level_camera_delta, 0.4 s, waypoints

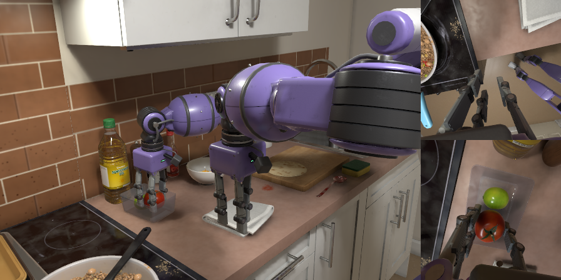R -187 508 1026, -5 100 3, 60 0 80, 55. L 46 396 706, 0 100 0, 71 0 70, 30. Camera 562, -1 30 95, 100 4 0

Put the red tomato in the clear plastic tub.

R500517500500500500498 L500500500
